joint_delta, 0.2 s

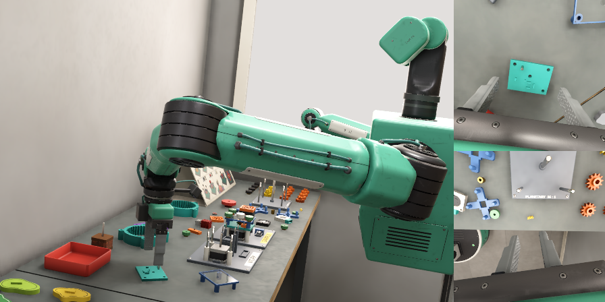R joints 117 107 -106 101 -95 101 -17, 346 -695 126, 0 1 -100, 19 -98 -1, 30. L joints 101 30 -114 99 97 -71 101, 585 123 50, 0 1 -100, -57 82 1, 90. Torso joints 560. Base. Camera 156 1282 493, 23 -96 -15, -96 -25 10

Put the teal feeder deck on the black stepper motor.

L482498494495484513502500 B500500500
